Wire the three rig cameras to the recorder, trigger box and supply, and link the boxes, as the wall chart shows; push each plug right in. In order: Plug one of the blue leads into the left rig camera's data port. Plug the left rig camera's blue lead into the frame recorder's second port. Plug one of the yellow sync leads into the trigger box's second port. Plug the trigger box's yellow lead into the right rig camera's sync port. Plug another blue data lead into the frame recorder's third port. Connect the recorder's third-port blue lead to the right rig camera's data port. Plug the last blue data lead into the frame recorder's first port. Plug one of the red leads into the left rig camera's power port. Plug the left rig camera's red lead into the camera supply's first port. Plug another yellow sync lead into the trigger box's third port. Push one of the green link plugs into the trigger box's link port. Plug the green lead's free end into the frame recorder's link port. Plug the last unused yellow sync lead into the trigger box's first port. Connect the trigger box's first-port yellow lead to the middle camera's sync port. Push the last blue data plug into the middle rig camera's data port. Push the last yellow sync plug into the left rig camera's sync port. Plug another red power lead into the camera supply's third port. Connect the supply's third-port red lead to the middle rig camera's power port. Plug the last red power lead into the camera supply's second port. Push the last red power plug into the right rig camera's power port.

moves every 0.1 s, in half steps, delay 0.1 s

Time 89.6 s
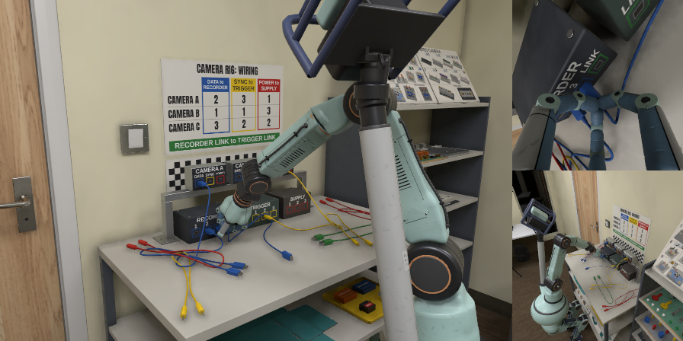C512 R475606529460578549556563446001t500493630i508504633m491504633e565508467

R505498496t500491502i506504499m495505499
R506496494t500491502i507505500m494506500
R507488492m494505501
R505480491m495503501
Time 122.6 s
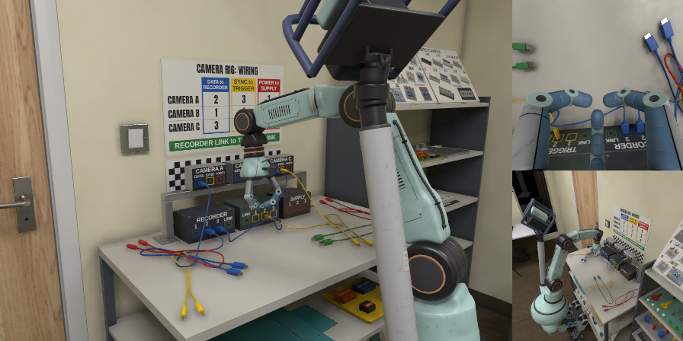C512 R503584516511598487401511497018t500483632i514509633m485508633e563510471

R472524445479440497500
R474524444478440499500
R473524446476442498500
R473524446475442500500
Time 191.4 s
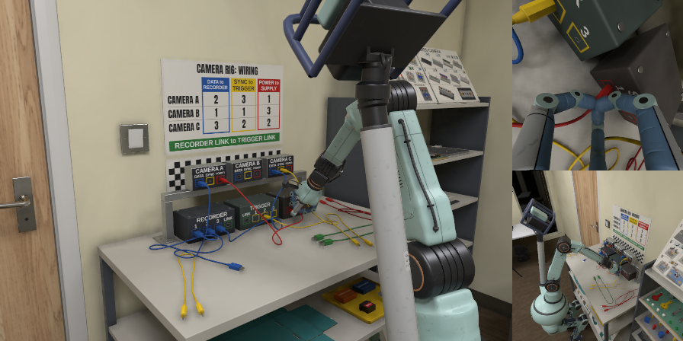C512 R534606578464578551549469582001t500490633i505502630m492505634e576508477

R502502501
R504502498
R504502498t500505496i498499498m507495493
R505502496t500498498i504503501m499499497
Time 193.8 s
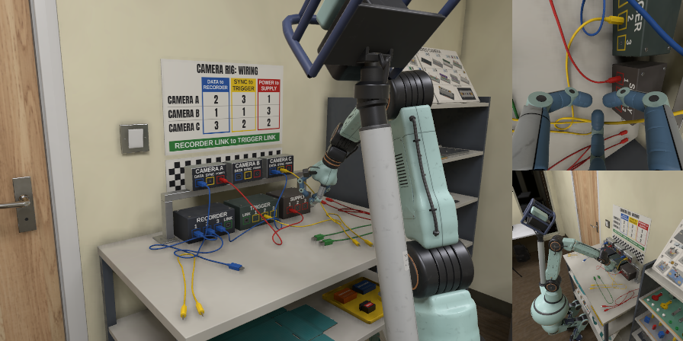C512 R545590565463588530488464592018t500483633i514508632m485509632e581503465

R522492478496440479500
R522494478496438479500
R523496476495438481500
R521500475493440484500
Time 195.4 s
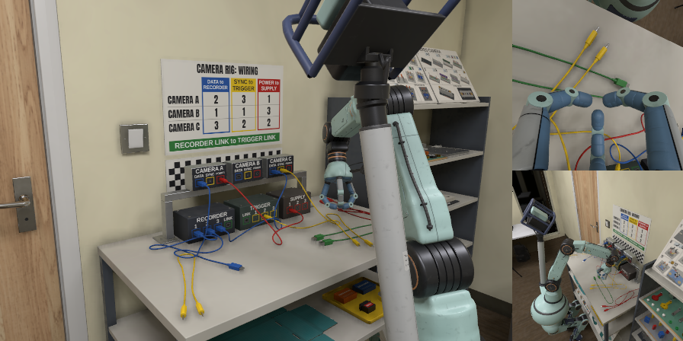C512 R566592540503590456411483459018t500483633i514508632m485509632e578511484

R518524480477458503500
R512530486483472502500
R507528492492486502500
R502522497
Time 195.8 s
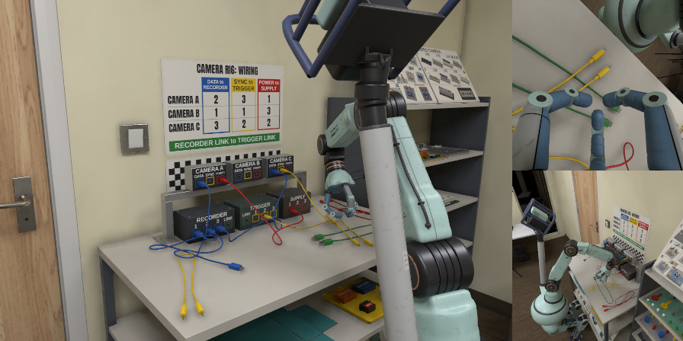C512 R570597537513583446425473440018t500483633i514508632m485509632e576514489

hold
R499504502500500500500
hold
R500500500
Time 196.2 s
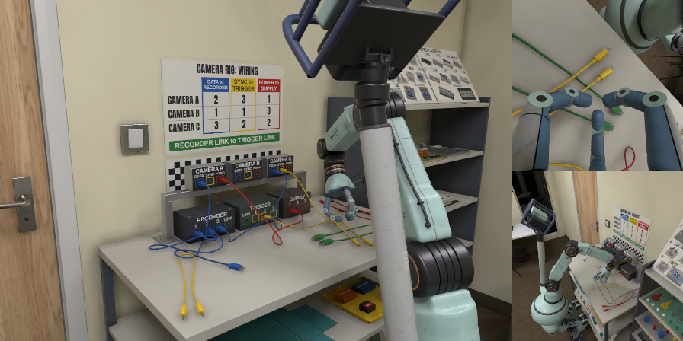C512 R570600536514583446426472439018t500483633i514508632m485509632e576515490

R501500498
R503506490
R508514482500502500500
R512524470500506500500
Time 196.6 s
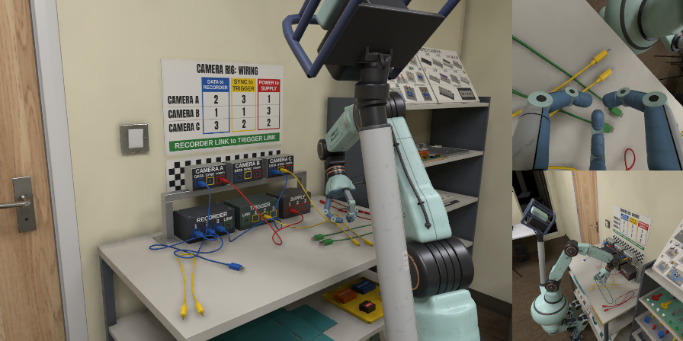C512 R570601535514583446426472439018t500483633i514508632m485509632e576514490

R515534462500506500500
R514536464500504500500
R512534470
R508530482500502500500
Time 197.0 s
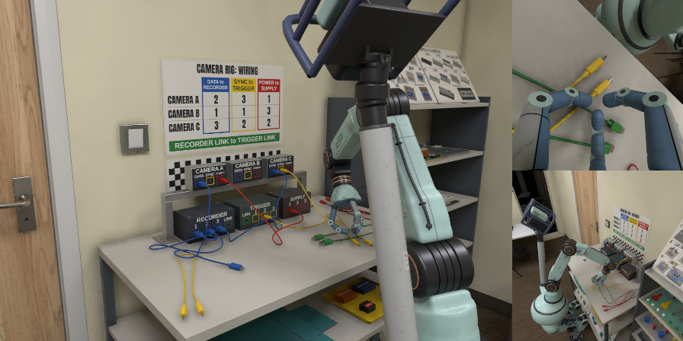C512 R573607528512583445424472441018t500483633i514508632m485509632e577512487

R503524490
R502516497
R500510500
hold
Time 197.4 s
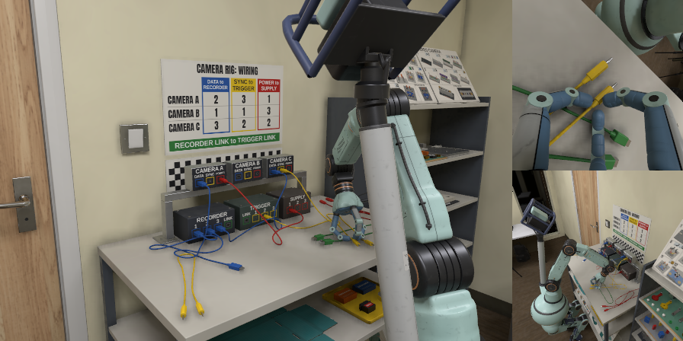C512 R574612526511583445423472442017t500484632i514508632m486509632e577512487

R500506500500500500500t500499501m500499501
Rt500498501m499498501
hold
Rm499498501
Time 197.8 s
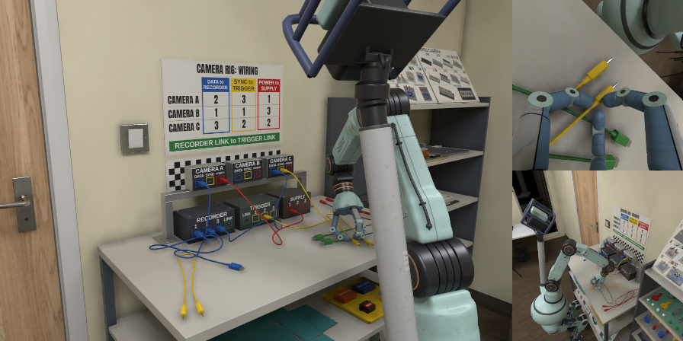C512 R574612526511583446423473442017t500484632i514508632m486510632e577512487

Rt500504501i496498500m503496501
hold
R499504497t500505500i496498500m504496500
R499504497t500505500i496498500m504496499
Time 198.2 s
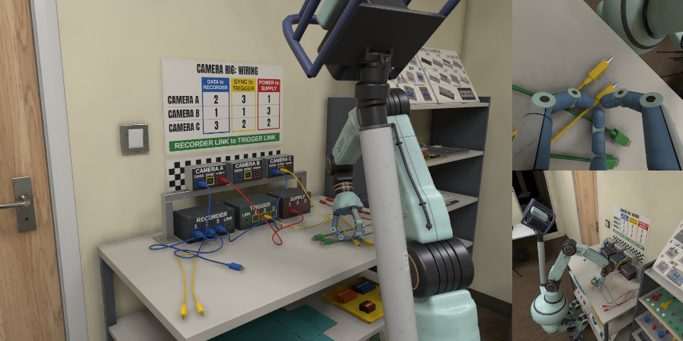C512 R574612526511583446423473442010t500487633i511506632m489508633e577512487

R501506498t500504500i498499500m504496499
Rt500499500i501500500m504496500
R500508500t500502499i498498499m502498499
Rt500504497i495497497m504496496
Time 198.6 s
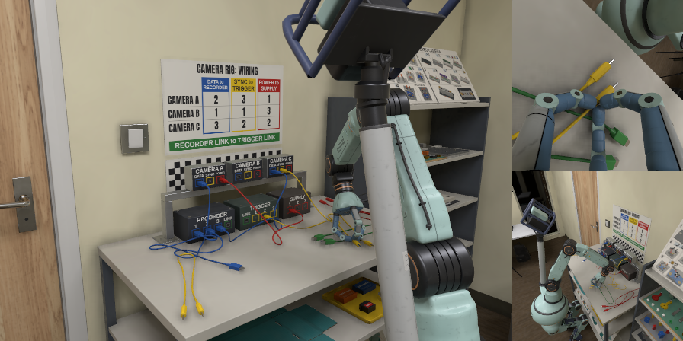C512 R574612526511583446423472442006t500489633i511506632m492506634e577512487

hold
Ri493496497m505495495
Rt500505497i494496497
R499504497i494496498m506495495
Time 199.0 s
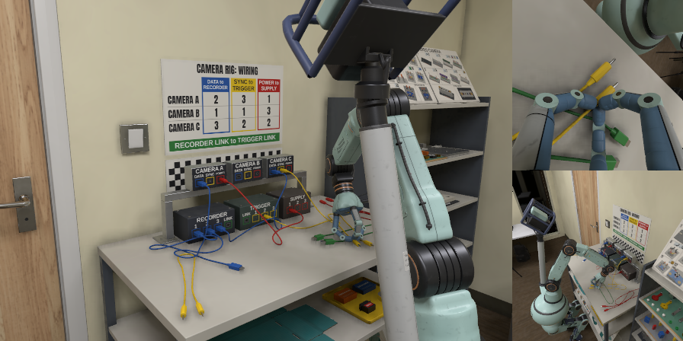C512 R574612526511583446423472442005t500490633i509505631m492507633e577512487

R499498497
R499490497
R500482500t500505497
R500474500t500504498i498499499m504496496
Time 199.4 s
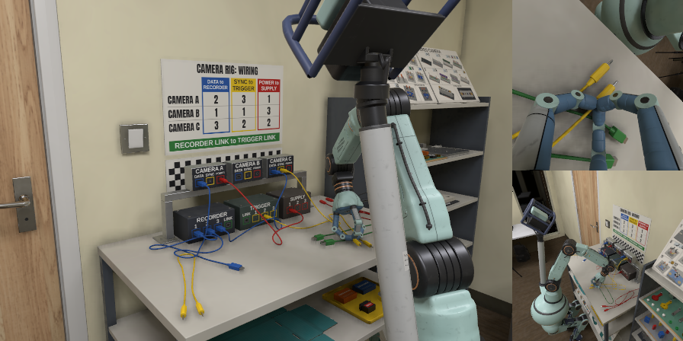C512 R574611525511583445423472442001t500491632i506503630m492506633e577512486

R500468500
R500470500
R500478500
R500490500
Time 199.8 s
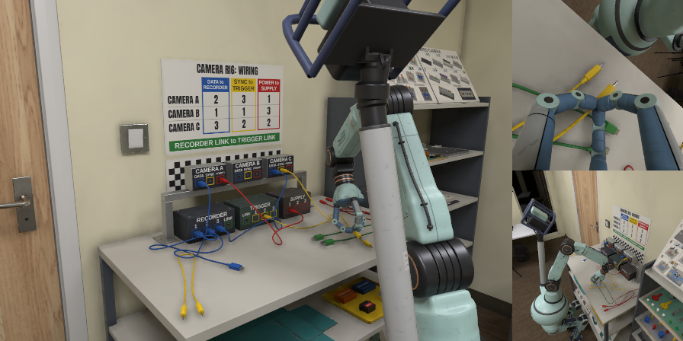C512 R574605525511583445424472442001t500491633i506503630m492506633e578510484

hold
hold
R500488500
R499474502501502498500
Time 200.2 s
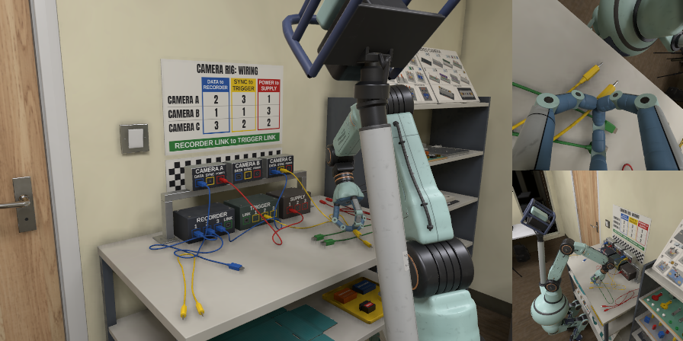C512 R574604525511583445423472442001t500491633i506503630m492506633e578510483

R495458502507512495500
R488446505514524492500
R481440505521538487500
R475440507527548485500
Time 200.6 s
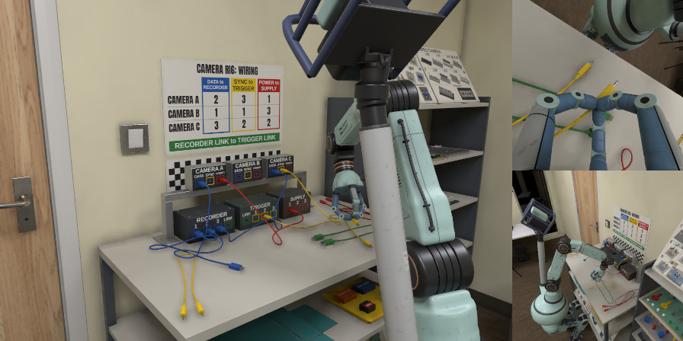C512 R572594526509586450415480451001t500491633i506503630m492506633e579508478

R474442509528554486500
R474442509529556489500
R473446508527558492500
R468452505524560495500
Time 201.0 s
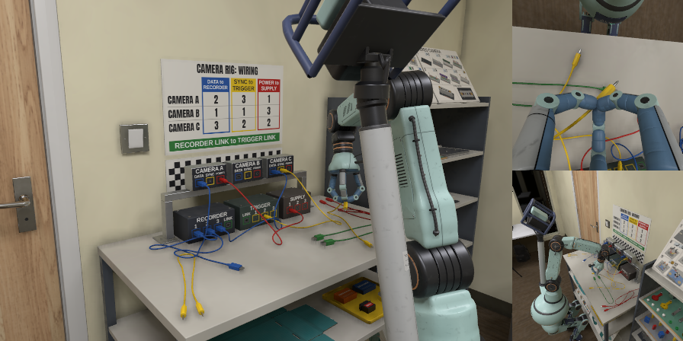C512 R566581529501595468401497486001t500491633i506503630m492506633e581503466

R460468502522562498500
R453484498521560500500
R450502504520562505500
R453516515518562508500m505495496
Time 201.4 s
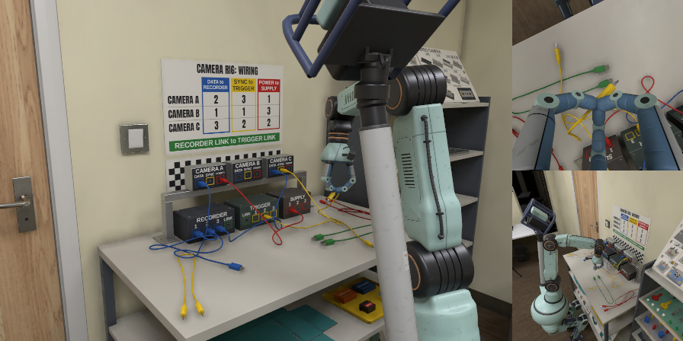C512 R558576529493598484403498526001t500491633i506503630m492506633e583501455

R458526525517562510500t500505497i497498498m506495495
R462530531516562512500i496498498m506494495
R462530534513562514500
R462532534511562518500
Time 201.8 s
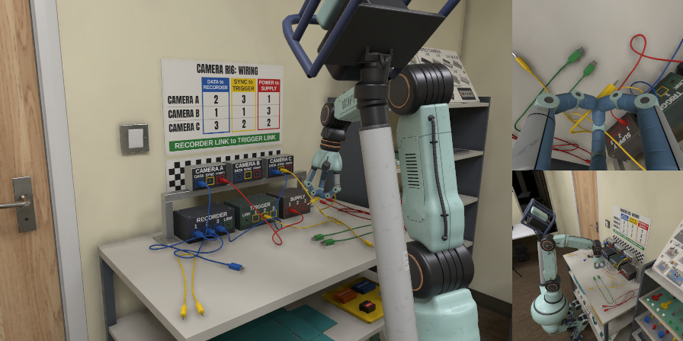C512 R547581536483598504430485570001t500491633i506503630m492506633e584500452

R462534534511560520500
R465532533510560522500
R466532531509560526500
R463532532508558527500
